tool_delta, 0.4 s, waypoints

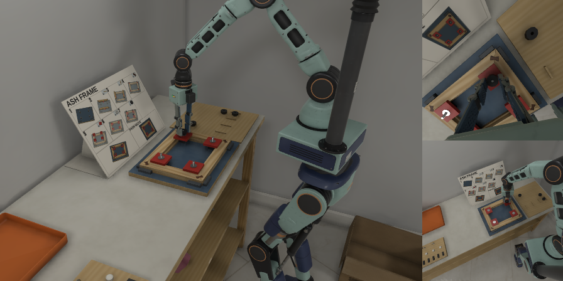R -85 703 1297, 0 100 0, 70 0 71, 31. Base. Camera 772, 2 50 86, 100 -4 0

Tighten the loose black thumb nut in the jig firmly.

R502501499500500603494 B500500500
